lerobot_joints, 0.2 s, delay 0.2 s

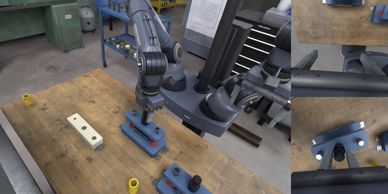R joints -12 41 32 91 -38 72 -109, 436 11 140, 0 1 -100, 21 98 1, 33. L joints -22 -14 -12 105 -23 92 10, 293 289 290, 0 0 -100, 0 -100 0, 110. Torso joints 535. Base. Camera 806 317 636, -58 -50 -64, -71 70 9
{"right_j1.pos": -12.1, "right_j2.pos": 41.4, "right_j3.pos": 32.4, "right_j4.pos": 90.8, "right_j5.pos": -38.1, "right_j6.pos": 71.5, "right_j7.pos": -109.5, "right_grip.pos": 30, "left_j1.pos": -21.6, "left_j2.pos": -13.9, "left_j3.pos": -12.0, "left_j4.pos": 105.2, "left_j5.pos": -22.6, "left_j6.pos": 91.9, "left_j7.pos": 10.0, "left_grip.pos": 100, "t1.pos": 535.0, "forward.pos": 0.0, "left.pos": 0.0, "turn_left.pos": 0.0}

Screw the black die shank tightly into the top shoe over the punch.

{"right_j1.pos": -12.1, "right_j2.pos": 41.4, "right_j3.pos": 32.4, "right_j4.pos": 90.8, "right_j5.pos": -38.0, "right_j6.pos": 71.6, "right_j7.pos": -109.6, "right_grip.pos": 1, "left_j1.pos": -21.6, "left_j2.pos": -13.8, "left_j3.pos": -12.0, "left_j4.pos": 105.2, "left_j5.pos": -22.6, "left_j6.pos": 91.9, "left_j7.pos": 10.0, "left_grip.pos": 100, "t1.pos": 535.0, "forward.pos": 0.0, "left.pos": 0.0, "turn_left.pos": 0.0}
